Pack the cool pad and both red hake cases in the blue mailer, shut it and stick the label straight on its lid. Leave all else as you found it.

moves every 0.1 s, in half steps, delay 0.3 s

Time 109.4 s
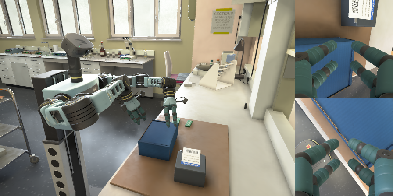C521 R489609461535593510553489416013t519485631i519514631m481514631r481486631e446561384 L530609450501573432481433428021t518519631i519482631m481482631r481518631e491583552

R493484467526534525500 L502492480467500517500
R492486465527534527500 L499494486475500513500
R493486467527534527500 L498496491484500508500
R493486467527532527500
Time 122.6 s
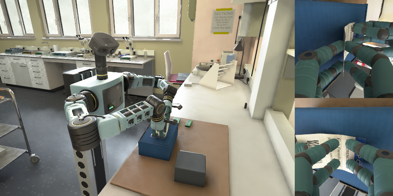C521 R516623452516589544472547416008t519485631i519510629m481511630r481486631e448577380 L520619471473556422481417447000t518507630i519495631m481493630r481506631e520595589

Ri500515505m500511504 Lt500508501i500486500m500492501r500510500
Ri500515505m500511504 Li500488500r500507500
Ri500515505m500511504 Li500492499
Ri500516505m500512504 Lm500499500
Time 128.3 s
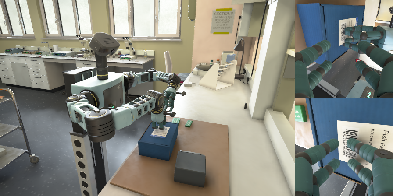C521 R517622469516588544472547416010t519485631i519512632m481514631r481486631e459574387 L529608496473556421482417447040t518528631i519472631m481472631r481528631e507587605

R477490438t500495500i500523502m500510501r500494500
R481468448t500483500i500537499m500524500r500482500e459488482
R484448456501500502500t500482500i500540497m500527499r500482500e467480488
R487426456503500500500t500487500i500536495m500514499
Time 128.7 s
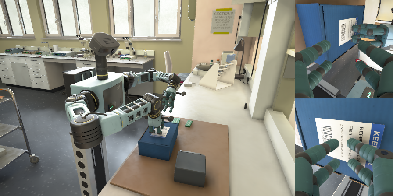C521 R513622458516588544472547416012t519485631i519513632m481515631r481486631e450576381 L529608496473556422481417447040t518528631i519472631m481472631r481528631e507587605

R489412452507500499500i500512497m500502499
R489404446509500498500i500489500
R488404445509500498500i500482502
R490420454507500496500i500484502m500498500
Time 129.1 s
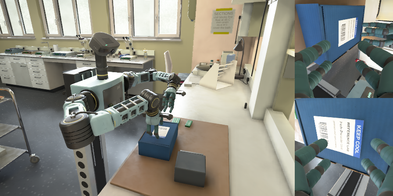C521 R511614450516588545472548417067t519468631i519551630m481537631r481469631e443574378 L529608495473556422481417447040t518528631i519472631m481472631r481528631e507586605

R492440465506500498500
R495464478
R497482490i500498500
hold
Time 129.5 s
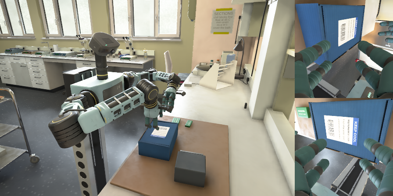C521 R509599442517585549472552419053t519467631i519536631m481534631r481467631e437572377 L529608495473556422481417447040t518528631i519472631m481472631r481528631e507586605

hold
hold
hold
hold
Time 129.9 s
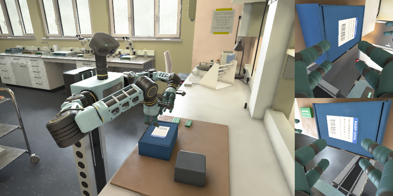C521 R509596440517585550472553420050t519467631i519533631m481533631r481467631e436571376 L529608495473556422481417447040t518528631i519472631m481472631r481528631e507586605

R497500500
L497500503
hold
R497500500
hold
hold
R497500500
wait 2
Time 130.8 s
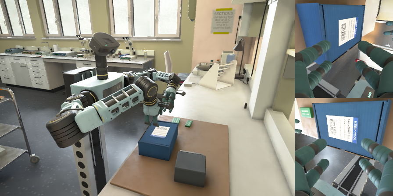C521 R509596440517585550472553420050t519467631i519533631m481533631r481467631e436571376 L528608496473556422481417447040t518528631i519472631m481472631r481528631e507586605

hold
hold
hold
hold
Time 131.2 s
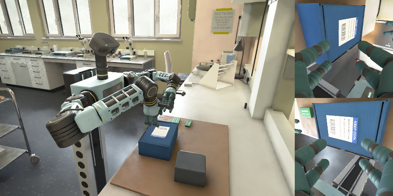C521 R509596440517585550472553420050t519467631i519533631m481533631r481467631e436571376 L529608496473556422481417447040t518528631i519472631m481472631r481528631e507586605

hold
hold
hold
hold
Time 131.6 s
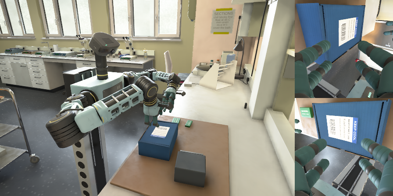C521 R509596440517585550472553420050t519467631i519533631m481533631r481467631e436571376 L529608496473556422481417447040t518528631i519472631m481472631r481528631e507586605

done
